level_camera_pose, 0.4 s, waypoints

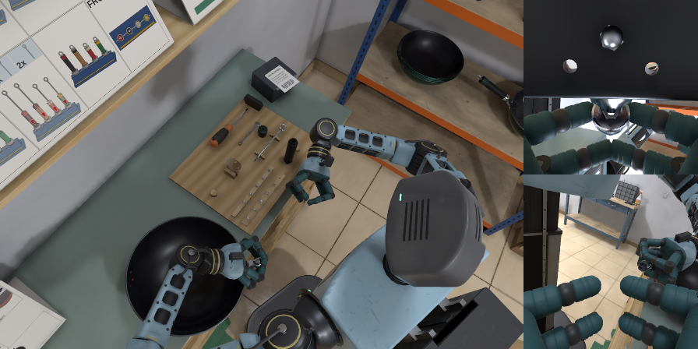R 203 927 394, -23 21 -95, -94 -29 16, 14, tips 19 -15 109, 19 15 109, -19 14 109, -19 -15 109. L 99 975 254, 91 40 13, -15 1 99, 20, tips 19 18 108, 19 -18 108, -19 -4 107, -19 5 107. Base. Camera 1090, 8 88 46, 100 -9 0
R551732348477521405406471516014t500500500i500500500m500500500r500500500 L525744314591540513485501599020t500500500i500500500m500500500r500500500 B500500500

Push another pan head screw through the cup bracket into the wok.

R551735361495565424400497504014r500499500 L525744314591540513485501599005t500488493i500518487m500515487r500485486
